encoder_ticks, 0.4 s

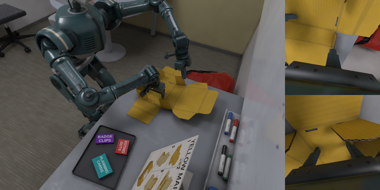R joints 65 20 -67 84 77 -83 -33, 501 -9 767, 0 36 -93, -100 0 0, 84. L joints 110 20 -124 74 104 -58 46, 610 133 834, 29 -2 -96, 6 100 0, 0. Torso joints 258. Base. Camera 773 -712 1531, -31 62 -72, 88 47 3
2792,2281,1283,3001,2922,1108,1670,84,3295,2281,635,2894,3230,1385,2569,0,258,0,0,2048

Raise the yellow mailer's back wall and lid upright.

2782,2277,1273,2991,2908,1121,1671,84,3328,2342,620,3066,3122,1419,2708,0,257,0,0,2048
